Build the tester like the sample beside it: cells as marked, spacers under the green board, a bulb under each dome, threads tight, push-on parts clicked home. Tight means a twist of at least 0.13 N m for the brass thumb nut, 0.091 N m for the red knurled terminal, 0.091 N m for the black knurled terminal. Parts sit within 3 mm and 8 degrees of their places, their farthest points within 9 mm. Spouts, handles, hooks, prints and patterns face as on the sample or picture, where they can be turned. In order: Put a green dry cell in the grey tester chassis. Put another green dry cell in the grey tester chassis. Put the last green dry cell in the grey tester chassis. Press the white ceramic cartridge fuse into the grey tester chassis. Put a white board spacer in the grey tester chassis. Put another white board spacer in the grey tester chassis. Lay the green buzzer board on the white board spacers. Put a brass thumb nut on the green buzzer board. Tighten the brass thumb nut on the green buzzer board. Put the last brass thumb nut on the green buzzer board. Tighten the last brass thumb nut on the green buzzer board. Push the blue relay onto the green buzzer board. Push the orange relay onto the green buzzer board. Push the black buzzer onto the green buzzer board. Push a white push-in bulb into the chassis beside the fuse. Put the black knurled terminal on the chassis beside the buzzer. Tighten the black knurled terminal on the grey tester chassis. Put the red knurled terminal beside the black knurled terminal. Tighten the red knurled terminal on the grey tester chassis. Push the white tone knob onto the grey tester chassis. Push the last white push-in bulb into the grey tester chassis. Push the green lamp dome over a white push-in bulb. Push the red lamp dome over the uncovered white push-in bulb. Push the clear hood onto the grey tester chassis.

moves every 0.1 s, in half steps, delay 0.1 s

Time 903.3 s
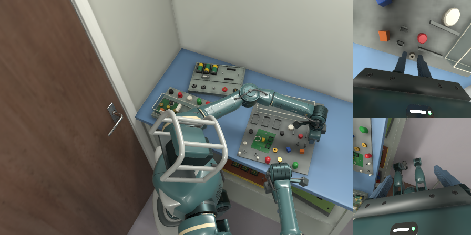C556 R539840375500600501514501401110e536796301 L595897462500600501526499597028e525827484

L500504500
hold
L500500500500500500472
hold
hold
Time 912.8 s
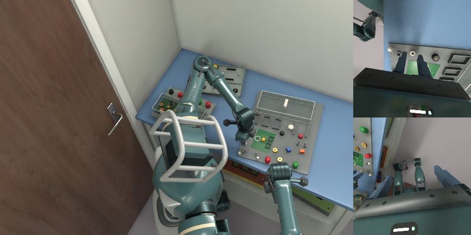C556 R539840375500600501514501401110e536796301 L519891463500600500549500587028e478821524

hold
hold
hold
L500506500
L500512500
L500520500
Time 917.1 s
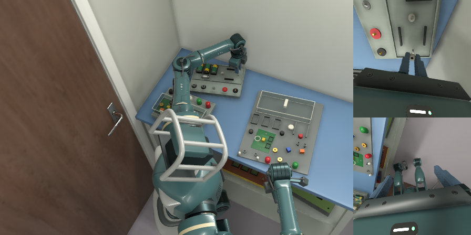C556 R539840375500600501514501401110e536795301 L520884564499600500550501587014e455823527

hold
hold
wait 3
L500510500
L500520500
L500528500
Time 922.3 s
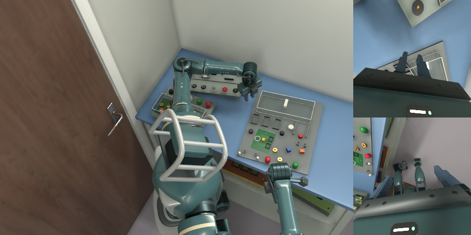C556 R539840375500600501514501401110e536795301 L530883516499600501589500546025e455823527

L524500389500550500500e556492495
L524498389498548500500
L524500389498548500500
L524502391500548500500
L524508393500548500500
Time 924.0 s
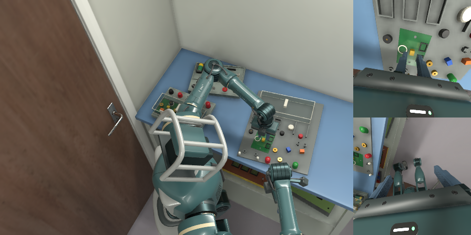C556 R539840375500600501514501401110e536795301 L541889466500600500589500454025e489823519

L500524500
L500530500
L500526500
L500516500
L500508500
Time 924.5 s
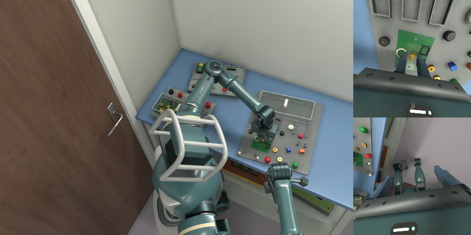C556 R539840375500600501514501401110e536795301 L541896466500600500589500455025e490825519

hold
hold
L500500500500500500475
hold
hold
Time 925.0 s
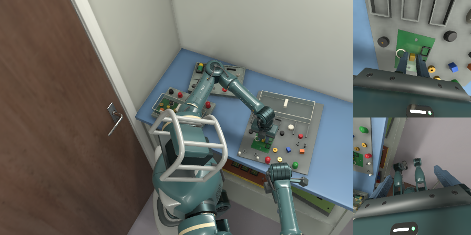C556 R539840375500600501514501401110e536795301 L541896466500600500589500455018e490825519

hold
hold
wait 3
L500488500
L500474500
L498452508500498500500
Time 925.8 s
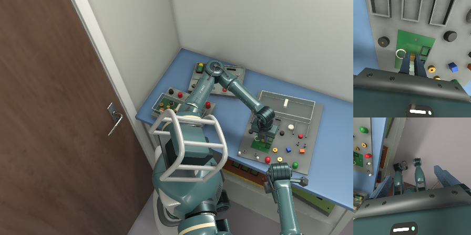C556 R539840375500600501514501401110e536795301 L541896466500600500589500455012e490825519

L493438520502492500500
L485442547500478500500
L478456573500464500500
L471476593500452500500
L468490602500446500500
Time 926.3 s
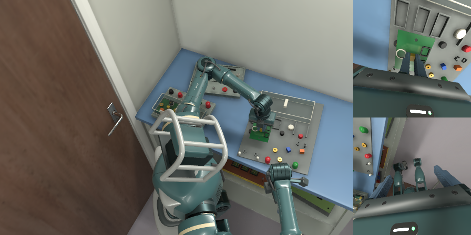C556 R539840375500600501514501401110e536795301 L538882475500600500595500469012e480821523

L468498604500444502500
L468500602500444502500
L468502604502444500500
L468500604502444500500
L468500604502444500500
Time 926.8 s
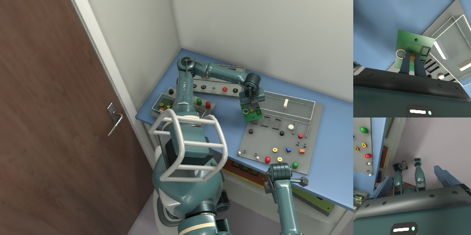C556 R539840375500600501514501401110e536795301 L529881503500600500598500520012e458823527

L468500602500444500500
L468500602500444500500
L468500604502444500500
L468500604502446500500
L468500602500446500500
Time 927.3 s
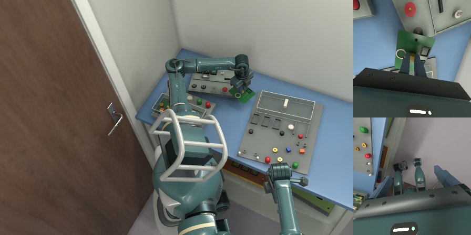C556 R539840375500600501514501401110e536795301 L521881531499600500574500567012e446823526

L468500602500444500500
L468500600502446500500
L471502593502454500500
L476504579502466500500
L485506555502482500500
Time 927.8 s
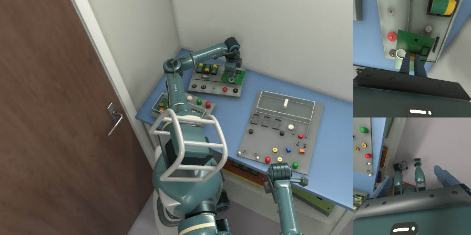C556 R539840375500600501514501401110e536795301 L512881558499600500534500594012e445823526

L492506534
L497504514500500500500
hold
hold
L500500500
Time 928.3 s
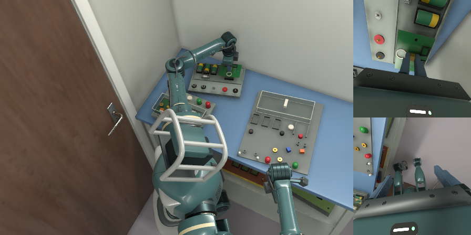C556 R539840375500600501514501401110e536795301 L510882566499600500526500597012e447823526

hold
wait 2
L500510500
L500520500
L498524500
L500524500500498500500
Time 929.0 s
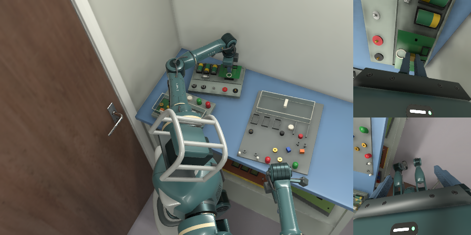C556 R539840375500600501514501401110e536795301 L510885567499600500526500597012e447823526

L500522500
L500518500
hold
L500506500502500502500
hold
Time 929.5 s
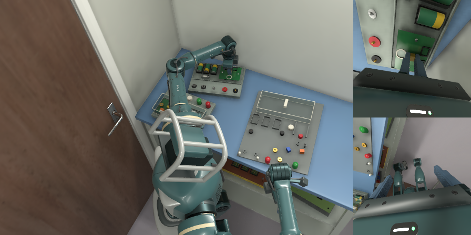C556 R539840375500600501514501401110e536795301 L509889567500600500525500597012e447824526

hold
L500506504
L500504506
L498504506500498502500
L496504504
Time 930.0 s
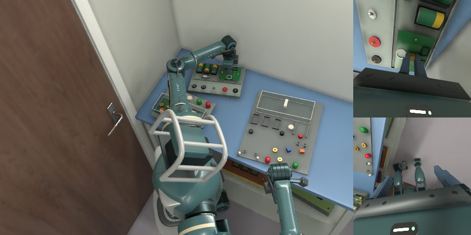C556 R539840375500600501514501401110e536795301 L510889567499600500525501597012e447824526

L496504502
L494504500502502502500
L496504498502504502500
L498504496
L500502496500498502500
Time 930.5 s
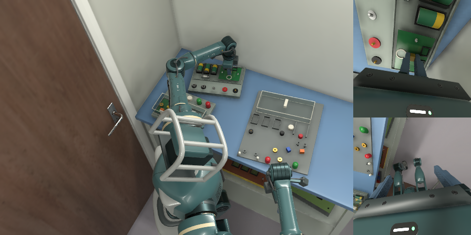C556 R539840375500600501514501401110e536795301 L509889566499600501526500597012e447824526

L502502496500496500500
L504502498
L506502500
L506502502498502500500
L504502504500504500500
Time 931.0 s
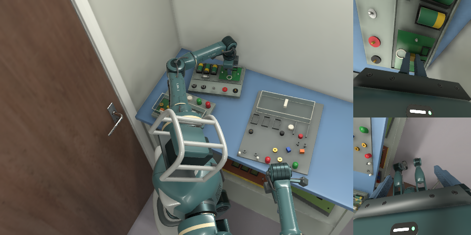C556 R539840375500600501514501401110e536795301 L510889566499600500525500597012e447824526

L502502504
L500502504500500500500
hold
L500502500
hold
L500504500
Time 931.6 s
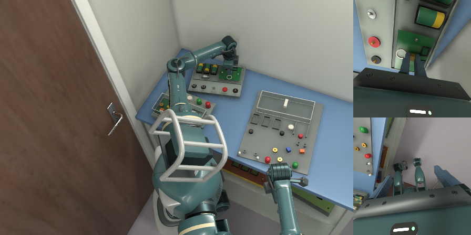C556 R539840375500600501514501401110e536795301 L510889567499600500526500597012e448824526

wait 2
L500502500
L500500500500500500510
L498500500500500500507
hold
L500500500
L500498500
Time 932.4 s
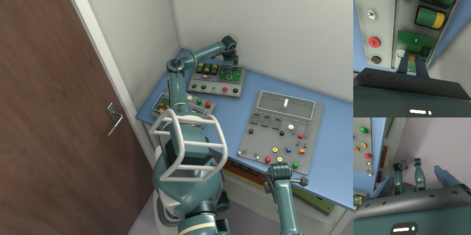C556 R539840375500600501514501401110e536795301 L509889566499600500526500597019e447824526

L500488500
L500478498500500500514
L507474484
L514476467500498500500
L523482439500494500500
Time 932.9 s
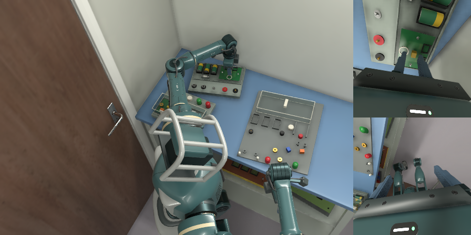C556 R539840375500600501514501401110e536795301 L510885564499600500525500597033e447823526

L531490416500488500500
L536496400500486500500
L538500396498484500500
L540500394498482500500
L540500394498482500500
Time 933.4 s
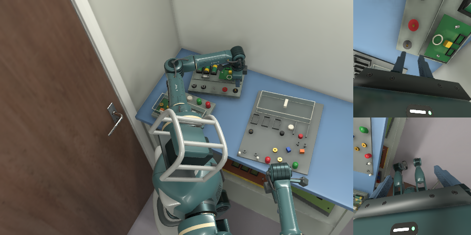C556 R539840375500600501514501401110e536795301 L519883540499600500514500599033e445823526

L538500396500482500500
L538500396500482500500
L538500396498482500500
L538502394498482500500e558502501
L538502394498482502500e566500498
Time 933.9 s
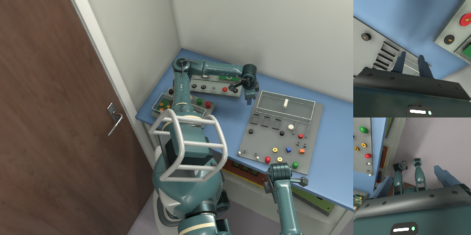C556 R539840375500600501514501401110e536795301 L529883512499600500497500600033e455824527

L540500394500482500500e574500494
L538500396500482500500e577504488
L538498396500484500500e583502483
L538500396498484500500
L538500396498482500500
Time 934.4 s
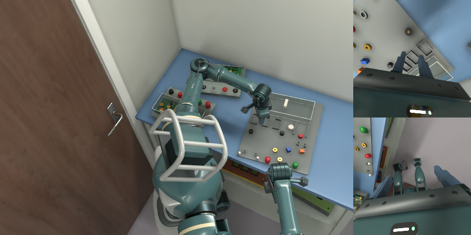C556 R539840375500600501514501401110e536795301 L540883484499600501482499598033e475825524

L538500396500482500500
L538500396500482500500
L540502396500482500500
L538504396498482500500e581500444
L536512402498482498500
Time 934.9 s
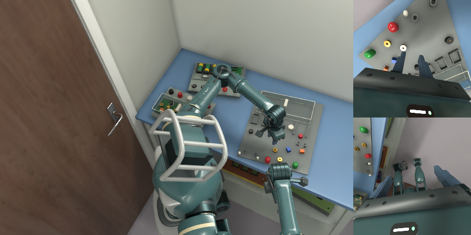C556 R539840375500600500514501401110e536795301 L550883456499600501466499594033e499826513

L531522414500482498500
L521534443500484500500
L512540473500484500500
L504530492500488498500
L500514498500492498500
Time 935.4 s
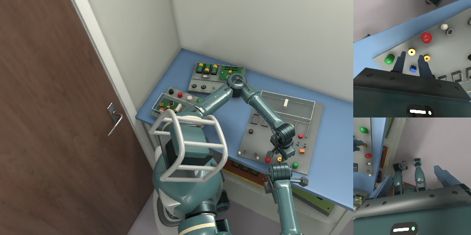C556 R539840375500600501514501401110e536795301 L556891439499600500451499587033e513829501

L500504500
hold
hold
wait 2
L498504500
L498510500
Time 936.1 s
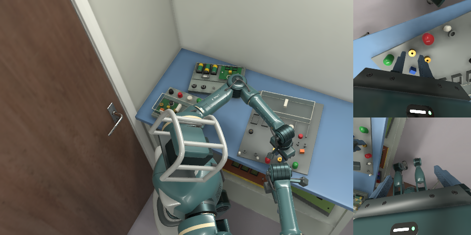C556 R539840375500600501514501401110e536795301 L556892439500600500449500586033e513830500

L500520500500502502500
L500524500
L500522500
L500514500
hold
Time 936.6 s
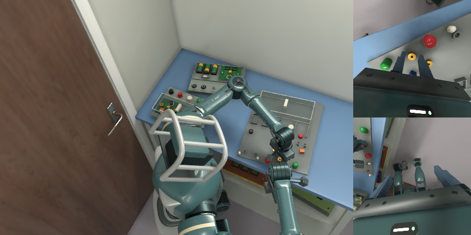C556 R539840375500600501514501401110e536795301 L556897439499600500450499587033e513832500

hold
L500500500498500498467
hold
L500500502500500500500
hold
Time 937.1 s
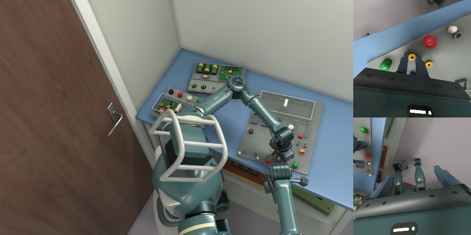C556 R539840375500600501514501401110e536795301 L556897439500600500450500587020e513833500

hold
hold
L500490498
L500476498
L500454500
L500442506500498500500
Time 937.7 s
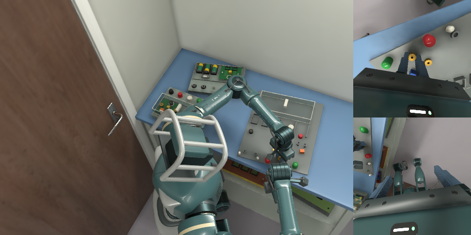C556 R539840375500600501514501401110e536795301 L556894439500600500450500587019e513832500

L493446526500492500500
L485456547500482500500
L478472573500468502500
L475484591500454502500
L472496599500448500500
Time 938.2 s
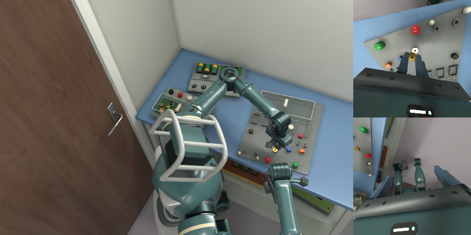C556 R539840375500600501514501401110e536795301 L553882451500600500435500576019e507826508

L470500601500446500500e419492554
L470500601500446500500
L472500599500446500500
L472502599502446502500
L472500601502446502500
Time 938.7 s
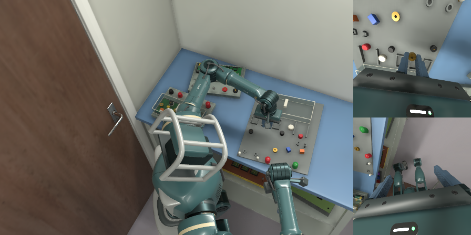C556 R539840375500600501514501401110e536794301 L545882478500600499406500535019e485825521

L470500601500444500500
L470500599500444500500
L470500601500446500500
L472500601502446500500
L472500601502446500500
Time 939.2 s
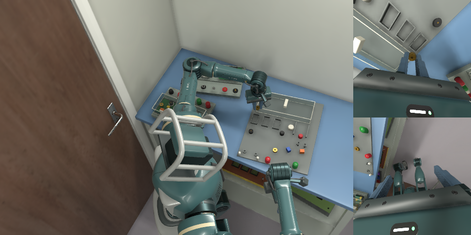C556 R539840375500600501514501401110e536794301 L537882505500600499401500484019e466824526

L472500601500446500500
L470500601500446500500
L470500601500446500500
L472500601502444500500
L472500599502446500500
